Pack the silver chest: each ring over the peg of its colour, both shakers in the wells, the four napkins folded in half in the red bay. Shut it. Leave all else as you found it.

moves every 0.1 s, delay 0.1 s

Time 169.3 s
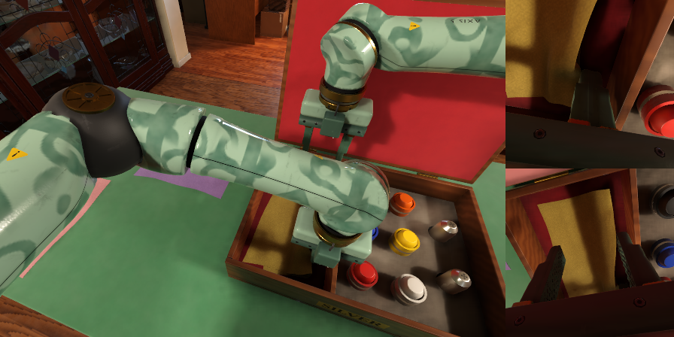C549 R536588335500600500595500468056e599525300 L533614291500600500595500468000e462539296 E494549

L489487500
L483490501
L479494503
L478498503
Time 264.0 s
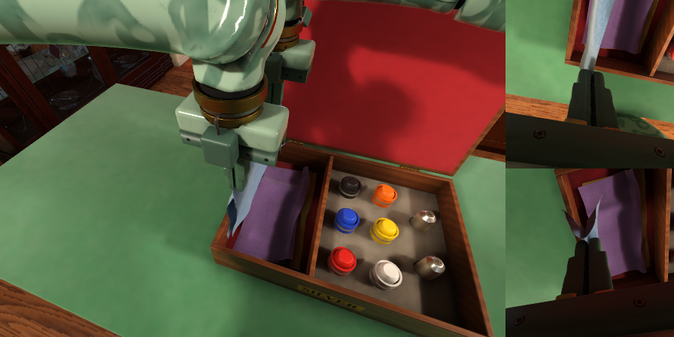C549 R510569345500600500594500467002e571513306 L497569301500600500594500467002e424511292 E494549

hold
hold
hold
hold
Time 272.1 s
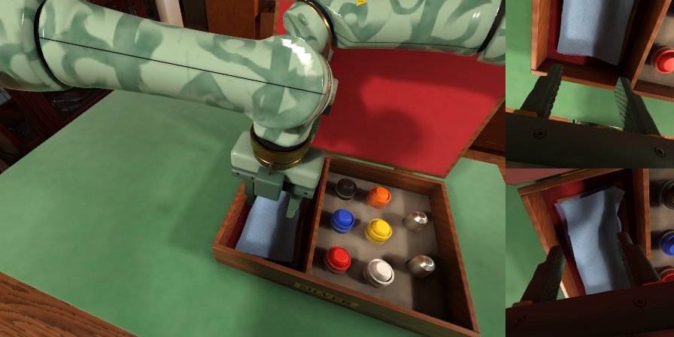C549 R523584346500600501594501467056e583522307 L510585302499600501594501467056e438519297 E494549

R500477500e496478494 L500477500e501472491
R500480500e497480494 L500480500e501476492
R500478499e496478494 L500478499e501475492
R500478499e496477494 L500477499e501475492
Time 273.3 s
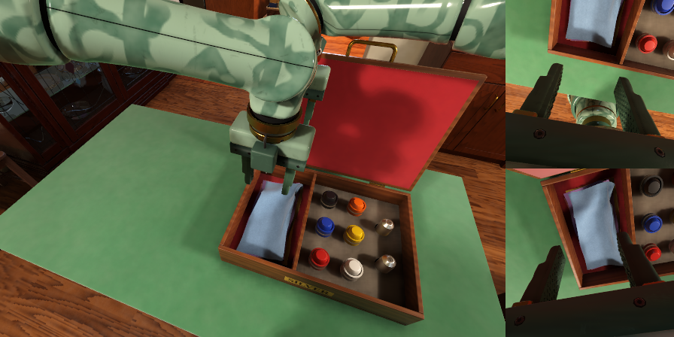C549 R521584357500600501594501467056e577521310 L509584313499600501594501467056e439514298 E494549

R500492500e497489498 L500492500e501490498
Le500496499
R500500500
hold
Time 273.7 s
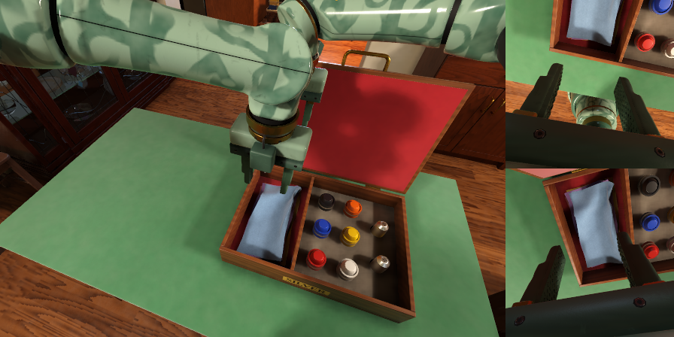C549 R521587359500600501595500467056e576521311 L508587314499600501594501467056e440513298 E494549

hold
hold
B499498500
B496493498
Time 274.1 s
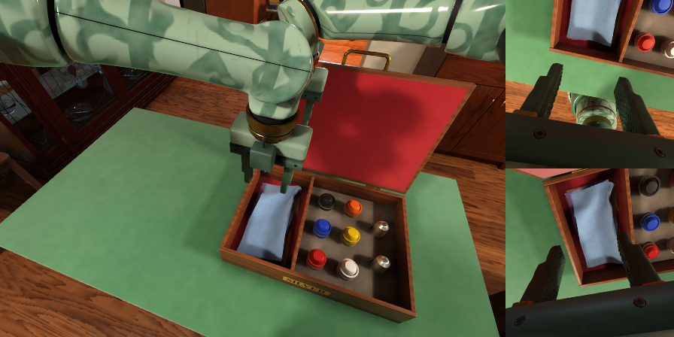C549 R521586359500600501594501467056e576521311 L508586314499600501594501467056e439513298 E494549

B492484495
B488475493
L504499498 B484468492
B482464490
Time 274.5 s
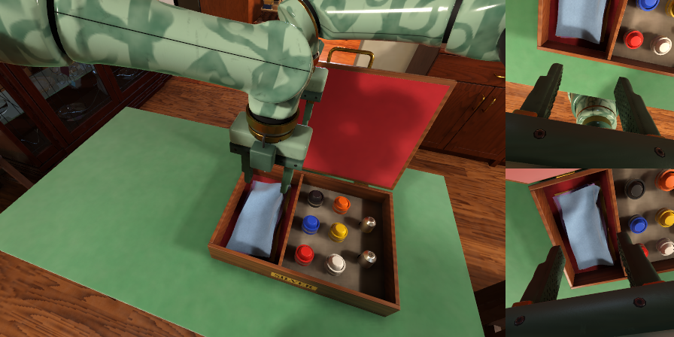C549 R521586359500600501594500467056e574521312 L509586314500600501594501467056e438513299 E494549

B481462490
B481462490
B482464490
B484469491
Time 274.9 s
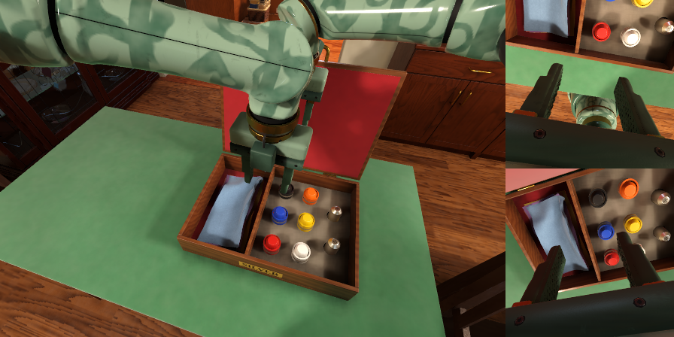C549 R521586359500600501594501467056e573521312 L508586314499600501594501467056e437513299 E494549

B487475493
B491483495
B496492498
hold
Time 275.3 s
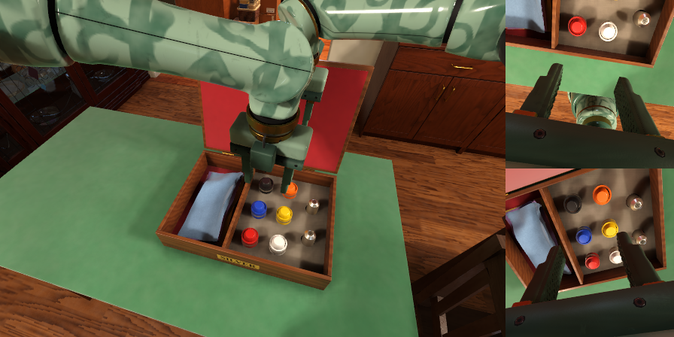C549 R521586359499600501594501467056e575521311 L508586314499600501594501467056e438513299 E494549

hold
hold
hold
R501497499500500500492 L497499498
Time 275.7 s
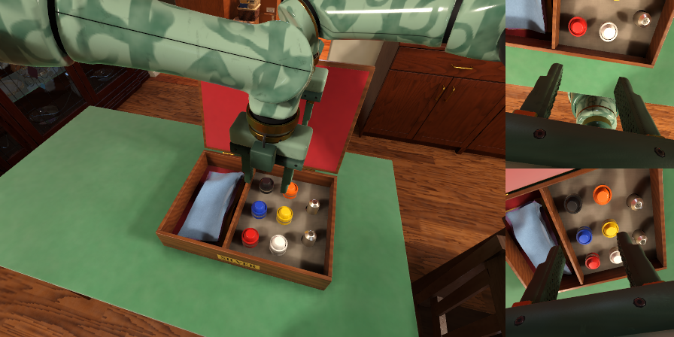C549 R521586359500600501594501467056e576521311 L509586314499600501594501467056e440513298 E494549

R499495500 L491500498500499500500
R498493501 L485500498
R498490502501502500492 L481500496500499500500
R498487503502505501500 L477500495500498500500
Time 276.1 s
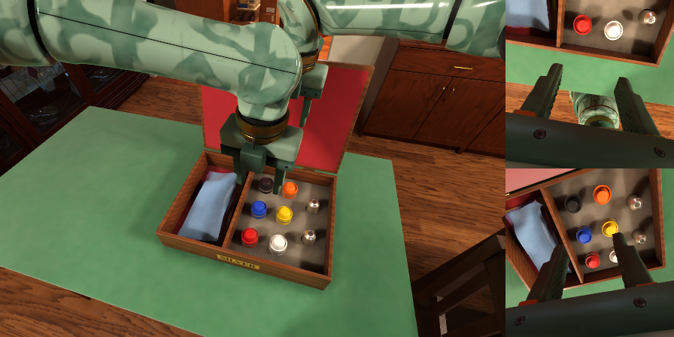C549 R521584359500600501594500467040e575520311 L504586314500600501595501468056e436512298 E494549

R498485503503507502500 L473501494500497500500
R498485503503509502500 L471501494500497500500
R497485504504511502500 L471500494500497500500
R497485504505512502500 L471501494499497500500
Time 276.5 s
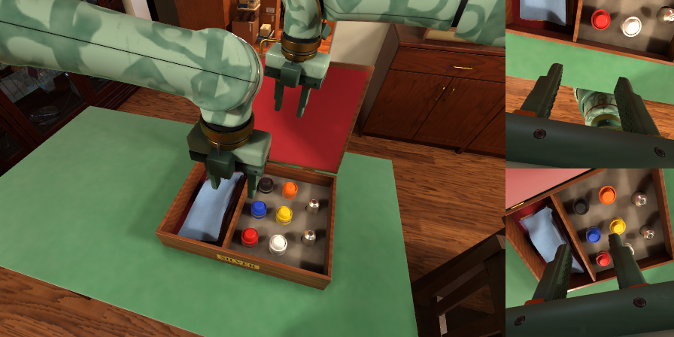C549 R520578361498600505590504456040e576517310 L492587312500600501596500471056e425511296 E494549

R498485504505512503500 L471501494499496500500
R498485505505513503500 L471501493500496501500
R498485506505514503500 L471502493500496501500
R497485506505515503500 L471502493500496500500
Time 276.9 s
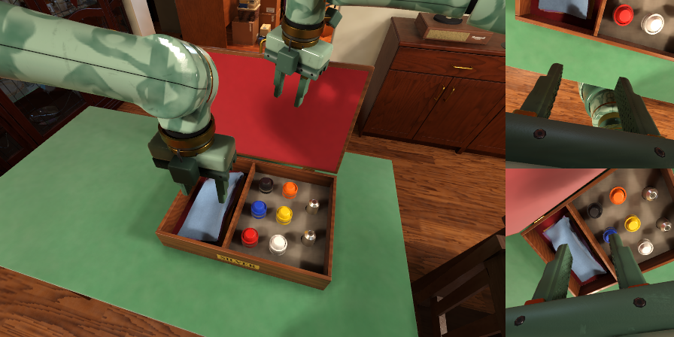C549 R519572363496599513579511440040e577515309 L480587309499600501597501477056e413511292 E494549

R497485507506516503500 L472502493500496500500
R498485508506516503500 L472503492500496500500
R499486508506516503500 L472504491499495500500
R498486509506516503500 L472504490499495500500
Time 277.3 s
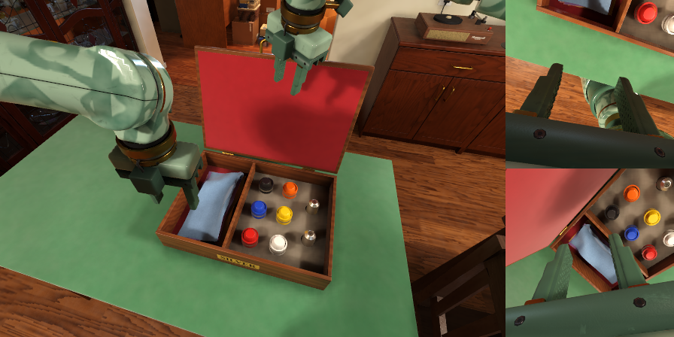C549 R518566366495597522562520425040e577512308 L467589306500600501599500483056e402511286 E494549

R498487509506516504500 L472504490500496501500
R498487509507517504500 L473505490500496501500
R499487510507517503500 L473506490500495500500
R499487511506516503500 L473506489500495500500
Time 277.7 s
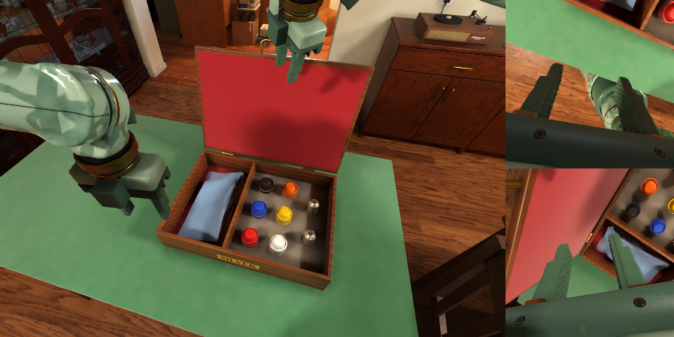C549 R517560371497595532540530414040e576510308 L455591302500600500599500490056e391513279 E494549

R499487511506516503500 L473506488500496500500
R499488510506516503500 L474506488499496500500
R499488510506516503500 L474506488499496500500
R499488511506515503500 L474507488500496501500
